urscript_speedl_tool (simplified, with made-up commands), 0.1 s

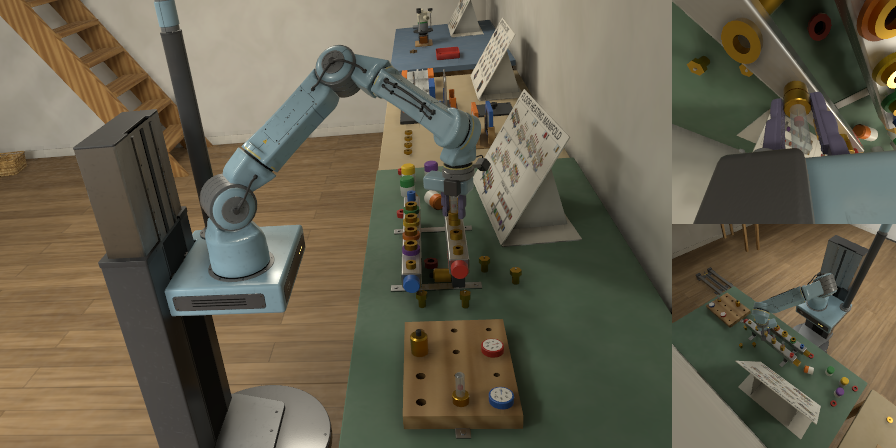R 207 636 1286, 0 100 0, -83 0 56, 27. Base. Camera 1591, -5 44 90, 99 11 0

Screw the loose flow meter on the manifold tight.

speedl(in_tool([0.032, -0.002, 0.000, 0.05, -0.06, 2.14]), a=5)
rq_move(255)
set_base([0.000, 0.000, 0.00])
